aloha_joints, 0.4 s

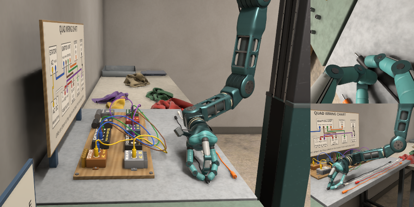R joints -31 -1 78 92 -60 78, 316 356 898, -1 71 -71, 1 -71 -71, 11, tips 0 15 131, 11 7 152, -11 6 151. Torso joints 811. Base. Camera 551 1150 1310, -10 -97 -24, -100 9 3
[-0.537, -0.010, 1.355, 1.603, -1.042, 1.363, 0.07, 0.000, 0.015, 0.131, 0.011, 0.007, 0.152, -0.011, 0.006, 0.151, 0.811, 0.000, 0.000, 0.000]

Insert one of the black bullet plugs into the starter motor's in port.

[-0.479, -0.088, 1.614, 1.478, -1.080, 1.512, 0.00, 0.000, 0.015, 0.130, -0.006, -0.003, 0.140, 0.005, -0.003, 0.141, 0.811, 0.000, 0.000, 0.000]
